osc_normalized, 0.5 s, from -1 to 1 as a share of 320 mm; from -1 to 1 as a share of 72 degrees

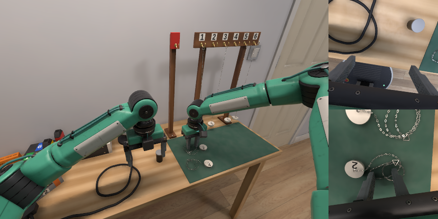R 588 -346 22, 0 0 -100, -1 100 0, 34. L 492 -97 132, 0 0 -100, 0 -100 0, 110. Camera 140 -33 526, 82 -30 -49, -34 -94 0

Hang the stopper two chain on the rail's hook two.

[0.001, 0.001, 0.002, 0.000, 0.000, 0.000, 0.79, 0.000, 0.001, 0.000, 0.000, 0.000, 0.000, -1.00]
